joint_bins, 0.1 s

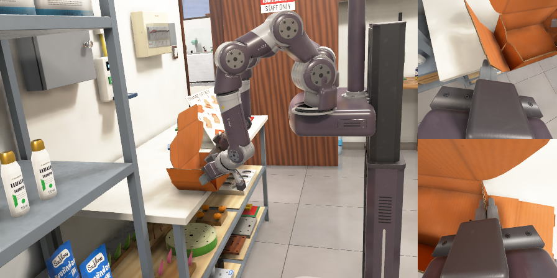R joints -2 53 46 80 -17 -46 0, 531 -125 816, 70 23 -68, 32 -95 1, 6. L joints 27 33 69 87 -49 -59 -9, 424 213 863, 72 -36 -60, -45 -89 -1, 0. Torso joints 779. Base. Camera -29 1336 1339, 34 -90 -27, -94 -33 -9

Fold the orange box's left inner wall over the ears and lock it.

128 128 128 128 128 128 128 0 110 113 128 141 151 131 133 0 128 128 128 128
